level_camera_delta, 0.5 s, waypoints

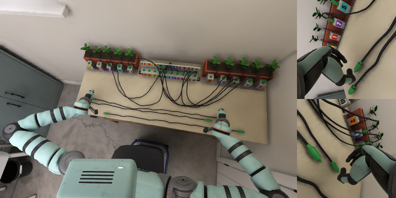R 335 902 137, 37 93 -3, 18 -4 98, 11, tips 15 23 91, 14 56 92, 6 37 62. L -475 902 281, -36 93 9, -18 3 -98, 11, tips 14 -23 90, 15 -56 91, 5 -36 62. Base. Camera 940, -10 96 28, 99 10 0

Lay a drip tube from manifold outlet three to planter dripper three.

R499535500500500500501t500499500i500500500m500500500 L502534500501503500499t500499500i500500500m500500499 B500500500
